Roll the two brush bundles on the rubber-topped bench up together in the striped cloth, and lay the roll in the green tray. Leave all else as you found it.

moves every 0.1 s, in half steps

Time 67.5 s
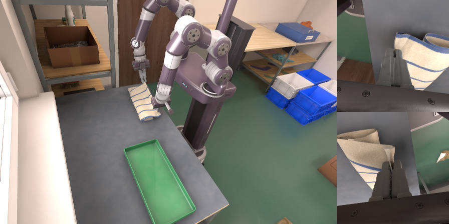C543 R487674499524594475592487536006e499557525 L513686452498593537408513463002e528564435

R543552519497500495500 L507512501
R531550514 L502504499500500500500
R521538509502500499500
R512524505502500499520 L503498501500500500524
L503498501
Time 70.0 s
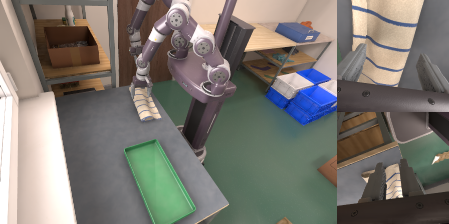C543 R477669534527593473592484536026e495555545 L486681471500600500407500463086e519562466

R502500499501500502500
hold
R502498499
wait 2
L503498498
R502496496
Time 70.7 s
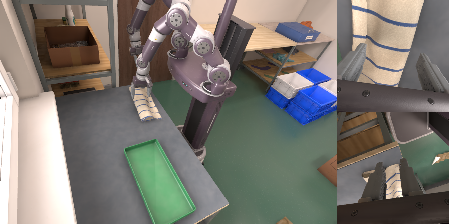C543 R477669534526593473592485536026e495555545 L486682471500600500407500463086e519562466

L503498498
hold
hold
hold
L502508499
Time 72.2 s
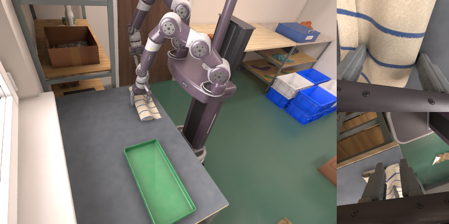C543 R477669534526593473592485536026e495554545 L486694471500600500407500463086e512572466

L503498501500502500460
L502498499500502500460
L502498499500500500460
L502498499500500500490
L502498499500500500490
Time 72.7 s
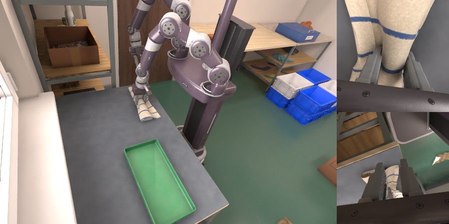C543 R477669534526593473592485536026e495555545 L486694471500600500407500463035e512572466

L502498499500500500490
L503500501500500500490
L503490501500500500490
L503478498500500500490
L503454498
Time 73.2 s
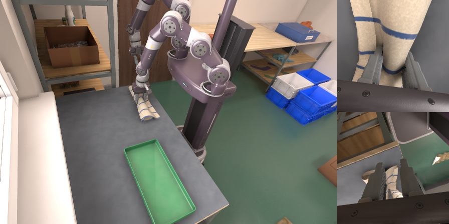C543 R477669534526593473592485536026e495555545 L486692471500600500407500463034e513570466

L502430499
L504408500
L505400497
L505406484500500500500
L505420465498498501500
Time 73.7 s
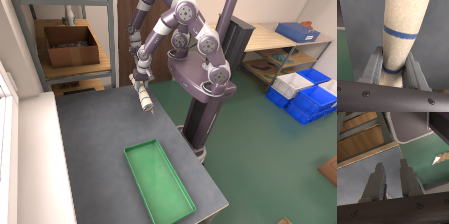C543 R477669534526593473592485536026e495555545 L486667469499600500407499463034e526554463

L510448437499498503500
L514472411498498504500
L514488395496498505500
L515496388496498505500
L514498386496498505500
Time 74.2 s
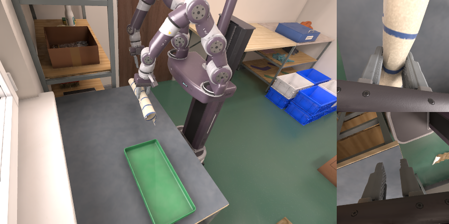C543 R477669534526593473592485536026e495555545 L489662444495600499408495462034e533548451

L515498385494498506500
L515496385494496506500
L518496386496496505500
L515496385496498505500
L515498385494498506500
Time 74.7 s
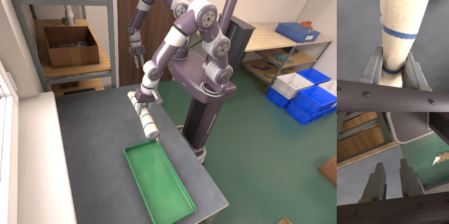C543 R477669534526593473592485536026e495555545 L493661417490599497409490460034e537548436

L515498385494498506500
L517498384494496506500
L515496385494496506500
L515496385497498506500
L515496385497498506500
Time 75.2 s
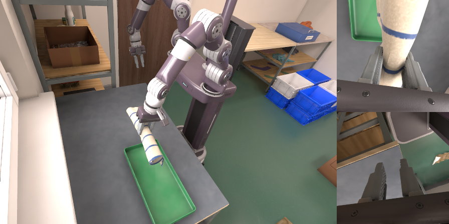C543 R477669534526593473592485536026e495555545 L497661383484599494411483458034e541552421

L515496385494498506500
L515496385494498506500
L516496387496496505500
L515498393496496505500
L513498401496498505500
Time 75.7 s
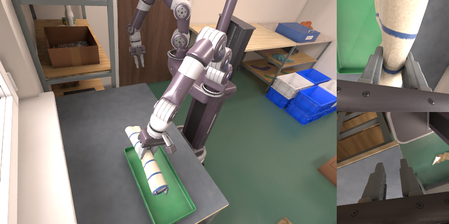C543 R477669533526593473592485536026e495555545 L500661353480598491413478457034e544561406

L512496424496498505500
L508496449
L504496475
hold
R501500502
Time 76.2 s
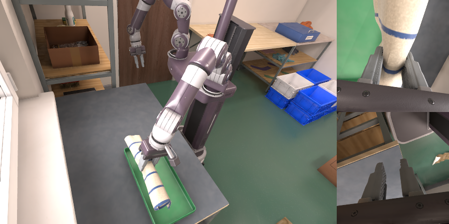C543 R477669533526593473592485536026e495554545 L502660344478597489413476456034e545566400

hold
hold
hold
L499498503
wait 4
L501510502
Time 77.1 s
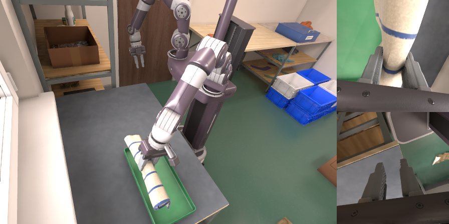C543 R477669533526593473592485536026e495555545 L501660344478597489413476456034e545566400

L501524502
L503542505
L508556507501500497500
L518560511504500491500
L529560515506500487500
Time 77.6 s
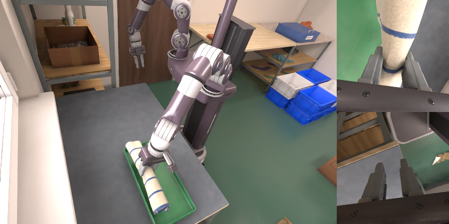C543 R477669533526593473592485536026e495555545 L503673345482598491412480456034e543572397

L536556519505500485500
L541554520507500484500
L541550520507500484500
L538544518505500485500
L532538516505500488500
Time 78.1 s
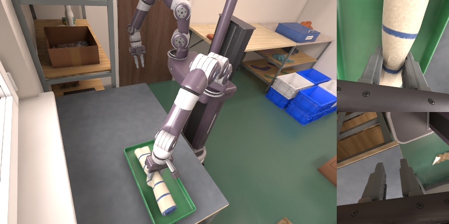C543 R477669533526593473592485536026e495555545 L513688350495600498411495455034e542580393

L524530514504500491500
L518520511
L510510506
hold
L502504503502500499500
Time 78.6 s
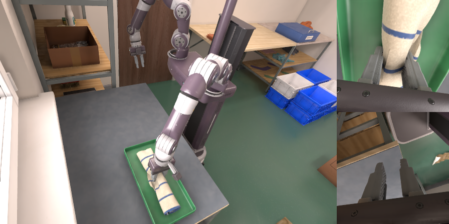C543 R477669534526593473592485536026e495555545 L517693352499600499410499455034e542582392

hold
hold
hold
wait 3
L504504502500500500526
hold
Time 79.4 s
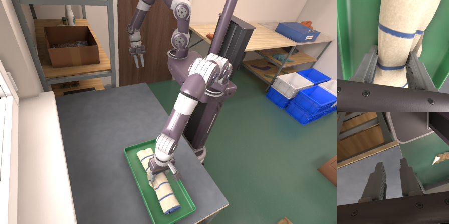C543 R477669533526593473592485536026e495555545 L517693353499600500410499456060e541583392

hold
L500496500
hold
L501490502
L501480502
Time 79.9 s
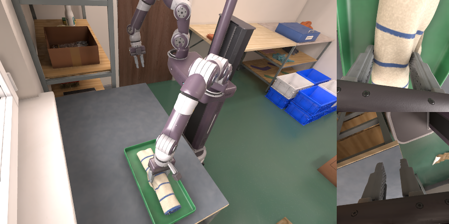C543 R477669533526593473592485536026e495555545 L517693352499600500410499456060e542582392

L501464502
L501448502
L501434506
L501428513502500499500
L499434535502500496500
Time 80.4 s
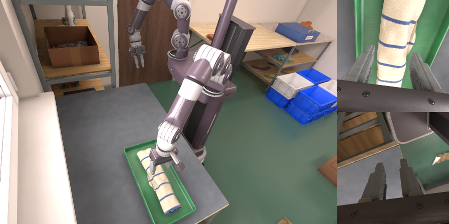C543 R477669533526593473592485536026e495555545 L517677354499600500411499455060e544572397

L498448561
L495464588502500496500
L492476608504500495500
L493484617505500493500
L493486617505500493500
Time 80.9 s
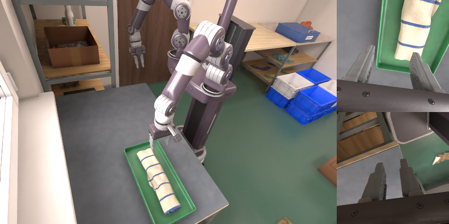C543 R477669534526593473592485536026e495555545 L515669377504600501411504455060e542558411

L494486619506500494500
L494486619506500494500
L494486619506500494500
L492486620506500494500
L492486620506500494500
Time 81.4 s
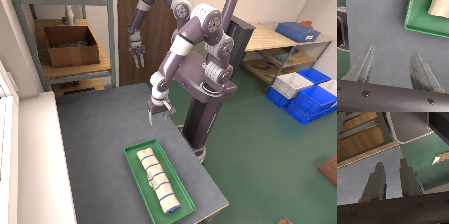C543 R477669534526593473592485536026e495555545 L512665412510599505411511455060e540550428

L494486619506500494500
L494486619506500494500
L493484617506502494500
L494484614506500494500
L495488609506500494500
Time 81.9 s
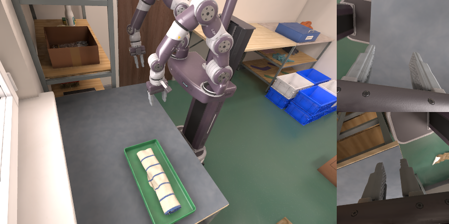C543 R477669534526593473592485536026e495555545 L510661443516599507412517456060e539546445

L497490587
L496492562505500497500
L499496535
hold
hold
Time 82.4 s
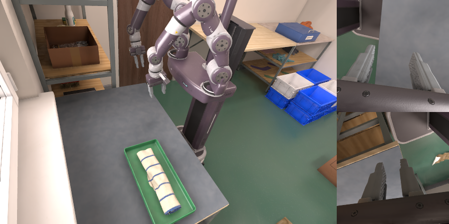C543 R477669534526593473592485536026e495555545 L509660454518598509412520457060e538546452

L502498499
hold
hold
hold
hold
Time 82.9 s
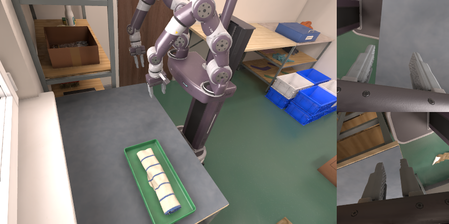C543 R477669534526593473592485536026e495555545 L509660454518598509412520457060e539546452

hold
hold
hold
hold
hold
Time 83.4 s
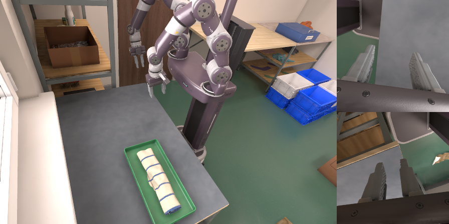C543 R477669534526593473592485536026e495555545 L509660454518598509412520457060e539546452

done
